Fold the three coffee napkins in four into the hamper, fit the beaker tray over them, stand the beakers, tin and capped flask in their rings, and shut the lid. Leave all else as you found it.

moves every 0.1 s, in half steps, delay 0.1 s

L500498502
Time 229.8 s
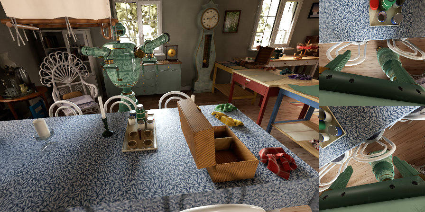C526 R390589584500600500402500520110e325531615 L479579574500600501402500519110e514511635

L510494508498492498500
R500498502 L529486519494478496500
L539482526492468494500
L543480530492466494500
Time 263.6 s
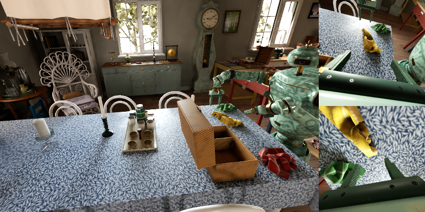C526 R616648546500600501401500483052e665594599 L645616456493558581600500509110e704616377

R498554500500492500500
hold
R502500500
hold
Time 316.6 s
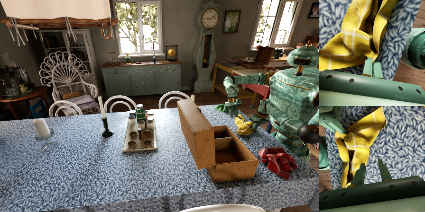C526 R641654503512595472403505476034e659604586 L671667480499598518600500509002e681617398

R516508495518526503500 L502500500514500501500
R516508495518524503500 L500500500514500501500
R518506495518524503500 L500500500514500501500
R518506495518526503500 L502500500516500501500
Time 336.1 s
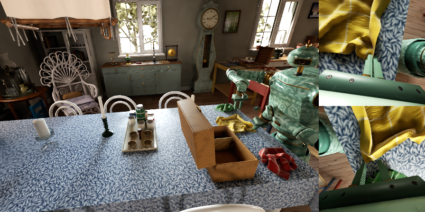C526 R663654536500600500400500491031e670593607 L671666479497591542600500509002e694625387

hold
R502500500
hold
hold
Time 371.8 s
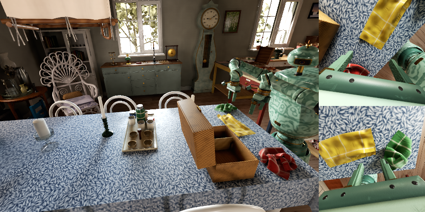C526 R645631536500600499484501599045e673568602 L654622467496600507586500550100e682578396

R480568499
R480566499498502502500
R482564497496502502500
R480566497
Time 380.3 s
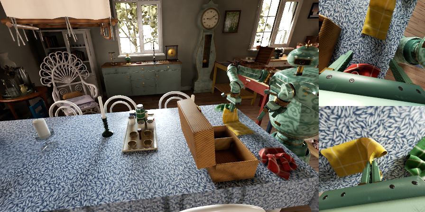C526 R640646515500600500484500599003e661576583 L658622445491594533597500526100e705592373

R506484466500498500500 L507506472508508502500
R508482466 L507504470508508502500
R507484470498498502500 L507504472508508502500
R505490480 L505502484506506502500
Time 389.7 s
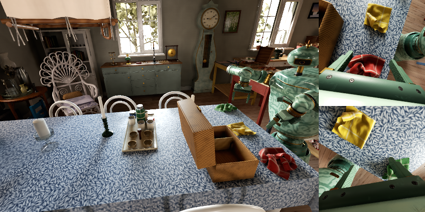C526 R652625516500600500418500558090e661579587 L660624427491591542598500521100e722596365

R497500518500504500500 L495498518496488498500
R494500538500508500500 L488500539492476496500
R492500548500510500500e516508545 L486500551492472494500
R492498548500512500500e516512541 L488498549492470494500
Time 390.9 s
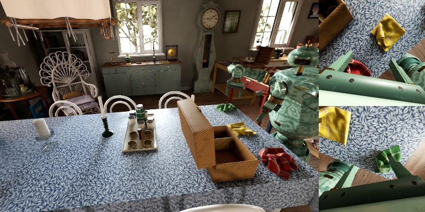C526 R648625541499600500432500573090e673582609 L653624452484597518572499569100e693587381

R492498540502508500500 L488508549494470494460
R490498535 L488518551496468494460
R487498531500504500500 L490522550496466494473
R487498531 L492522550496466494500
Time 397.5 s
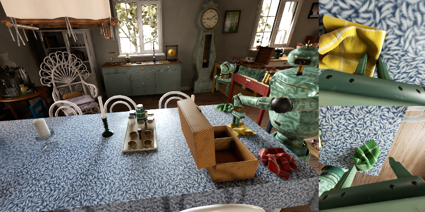C526 R638625570500600500442500581090e685585622 L645670499502600493477507597026e665595436

L500506498498500500496
hold
L502504500
hold
L502504500500500500497
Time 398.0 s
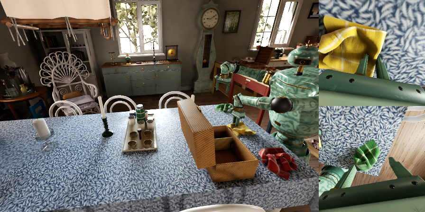C526 R638625570500600500442500581090e685585622 L645670499502600492477508597022e665595437

hold
L500504498
hold
L500504498500500500497
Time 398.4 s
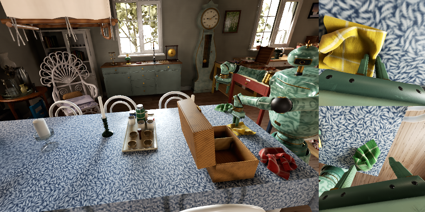C526 R638625570500600500442500581090e685585622 L645670499502600493477508597019e665595436

L500504498500500500496
hold
hold
L502506498498500500495
hold
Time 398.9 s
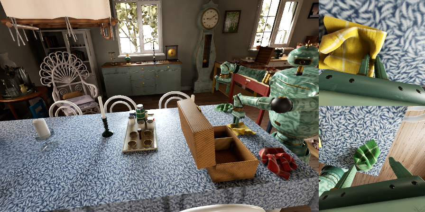C526 R638625570500600500442500581090e685585622 L645670499502600493477508597013e665595437

L502504500500500500500
hold
L502504498500500500496
L502504498500500500504
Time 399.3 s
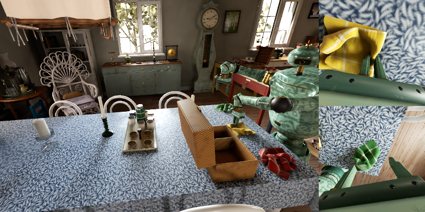C526 R638625570500600500442500581090e685585622 L645670499502600492477508597011e665594437

L500506498500500500490
L500504498500500500495
L502504498500500500495
hold
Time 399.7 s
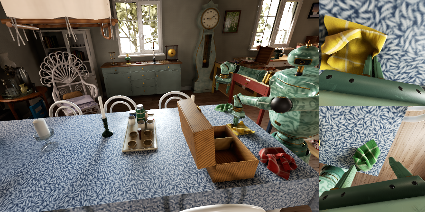C526 R638625570500600500442500581090e685585622 L645670499502600492477508597003e665594437

hold
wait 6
L502494496502500500500
L502486492
L502482492504500502500
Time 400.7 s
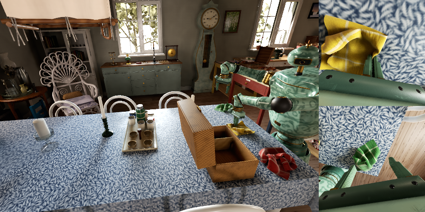C526 R637625570500600500442500581090e685585622 L645670498502600493477508597002e665594436

L504480492504500502500
L504478492504500500500
L504476492504500500500
L504474490
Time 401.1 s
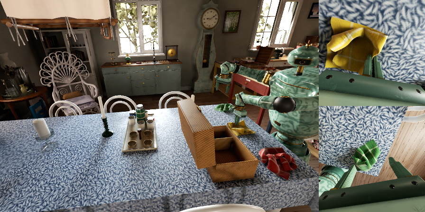C526 R637625570500600500442500581090e685585622 L645665496501600496477504597002e666591431

L505472486502500500500
L505470482502500500500
L505470482502500500500
L503470484502500500500
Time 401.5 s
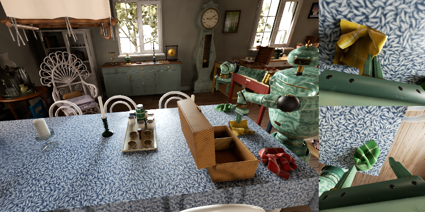C526 R637625570500600500442500581090e685585622 L646659493501600498477502597002e667587426

L505470486502500502500
L505470484
L505472484502500500500
L504484490
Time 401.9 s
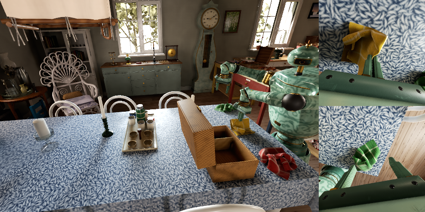C526 R637625570500600500442500581090e685585622 L647654490500600499477501597002e668584423

hold
L500498500
hold
hold
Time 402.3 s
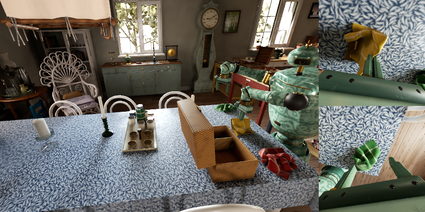C526 R637625570500600500442500581090e685585622 L647652489500600500477500597002e669583421

hold
hold
hold
hold
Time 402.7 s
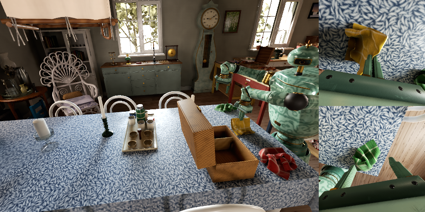C526 R637625570500600500442500581090e685585622 L647652489500600500477500597002e669583421

hold
hold
L504482492
L503466486500502500500
L503460484
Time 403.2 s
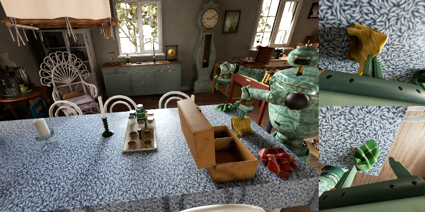C526 R637625570500600500442500581090e685585622 L647649488500600500477500597002e669582421

L505460484500502500500
L503460484500502500500
L503460482500502500500
L505460484500502500500
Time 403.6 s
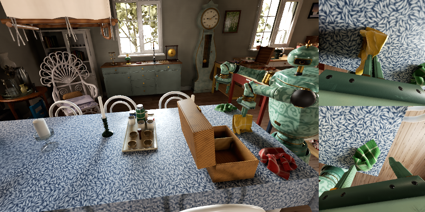C526 R637625570500600500442500581090e685585622 L648641484500600500479500598002e671576417

L503458484500504500500
L499460482
L493460482500502500500
L491460480500502500500
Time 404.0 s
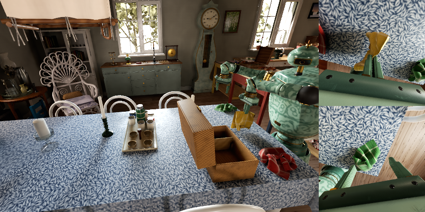C526 R637625570500600500442500581090e685585622 L647631480500600500481499598002e675570413

L491462482500504500500
L491462482
L491460482500504500500
L491460480
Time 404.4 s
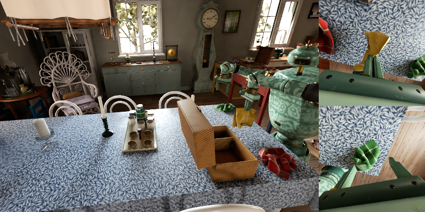C526 R637625570500600500442500581090e685585622 L645623476500600501484499599002e677566411

L493460480498504500500
L493460482
L491460482500502500500
L491462480500504500500
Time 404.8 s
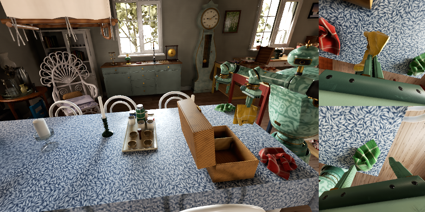C526 R637625570500600500442500581090e685585622 L643615473500600500486500599002e679563410

L491464482
L496476490
hold
hold
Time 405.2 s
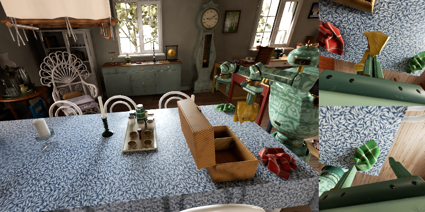C526 R638625570500600500442500581090e685585622 L641609470500600500487500599002e681560409

L502500500
hold
hold
hold
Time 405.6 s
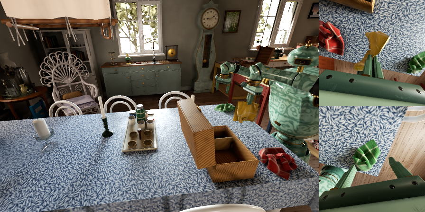C526 R637625570500600500442500581090e685585622 L642610470500600500487500599002e681560409

hold
hold
hold
hold
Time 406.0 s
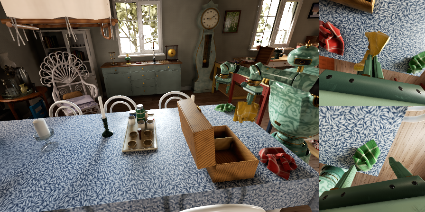C526 R637625570500600500442500581090e685585622 L642610470500600500487500599002e681560409

hold
B502504494
B506513482
B511524467
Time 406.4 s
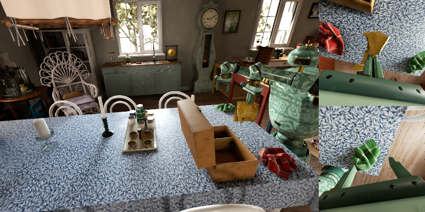C526 R638625571499600500444500583090e687585622 L640609471500600500489500599002e678560409

B515533454
B518538446
B519539445
B517535450
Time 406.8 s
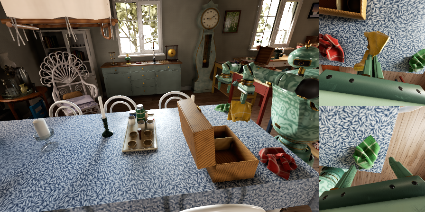C526 R643624573500600500455500589090e696585618 L631610474500600500502500600002e664560408

B513528460
B508519474
hold
hold
